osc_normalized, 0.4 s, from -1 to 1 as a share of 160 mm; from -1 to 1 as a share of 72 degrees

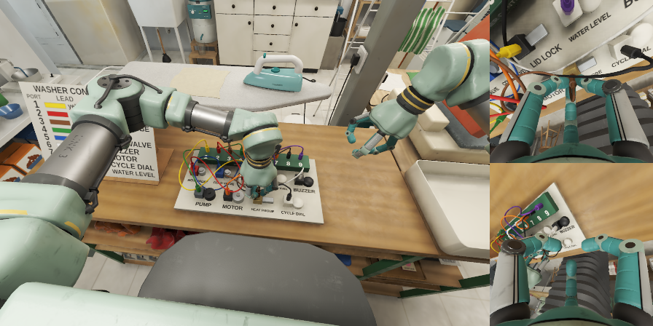R 499 -248 1009, 0 31 -95, -87 -47 -15, 35, tips 0 -25 133, 22 13 132, -22 13 132. L 409 6 887, 0 -2 -100, 0 -100 2, 6, tips 0 15 146, 7 -7 145, -6 -5 147. Base. Camera 103 7 1404, 62 7 -78, 12 -99 0

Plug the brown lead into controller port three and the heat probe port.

[-0.007, 0.002, 0.004, 0.000, 0.000, 0.000, 0.51, 0.000, 0.000, 0.000, 0.000, 0.000, 0.000, 0.000, 0.000, 0.000, -0.009, -0.001, 0.177, 0.001, 0.003, -0.001, 0.81, 0.000, 0.047, 0.035, 0.047, -0.029, 0.060, -0.045, -0.026, 0.062, 0.000, 0.000, 0.000]
